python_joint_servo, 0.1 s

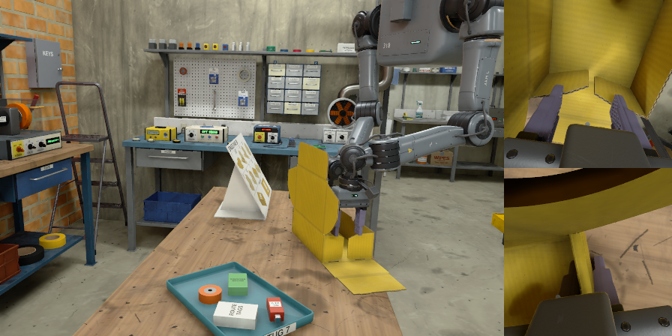R joints -1 -8 -37 64 37 -48 13, 396 -32 28, 35 -10 -93, -16 -99 4, 17. L joints -2 5 -5 85 -31 -80 -62, 405 210 91, 1 0 -100, -99 14 -1, 61. Torso joints 714. Base. Camera 1067 1103 482, -37 -91 -20, -93 38 3
right.servo_j([-0.022, -0.147, -0.647, 1.118, 0.651, -0.835, 0.223])
right.gripper.move(0.017)
left.servo_j([-0.030, 0.093, -0.092, 1.478, -0.548, -1.404, -1.077])
left.gripper.move(0.061)
torso.move(0.714)
base.move(0.000, 0.000, 0.000)

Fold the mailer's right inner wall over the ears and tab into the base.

right.servo_j([-0.031, -0.140, -0.645, 1.093, 0.637, -0.798, 0.236])
right.gripper.move(0.011)
left.servo_j([-0.041, 0.101, -0.104, 1.463, -0.542, -1.387, -1.075])
left.gripper.move(0.062)
torso.move(0.711)
